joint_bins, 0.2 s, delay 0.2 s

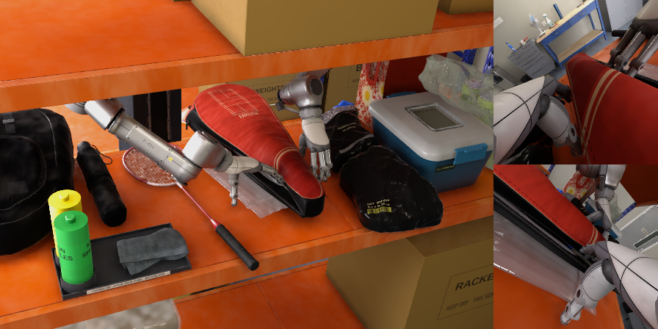R joints 74 71 -98 91 -23 27 88, 651 -223 34, 19 17 -97, 27 94 21, 104, tips 9 -7 134, 27 138 121, 4 140 130, -15 139 120. L joints 80 36 -83 99 51 -58 71, 699 -35 57, -3 -6 -100, -92 38 0, 99, tips 9 7 134, 25 -108 136, 7 -109 135, -11 -110 132. Torso joints 689. Base. Camera 1612 -1269 1064, -57 61 -55, 70 71 5

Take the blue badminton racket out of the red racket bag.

130 125 127 128 127 126 131 255 128 128 128 128 128 128 128 128 128 128 128 128 128 128 128 128 128 128 128 241 128 128 128 128 128 128 128 128 128 128 128 128 128 128 128 128
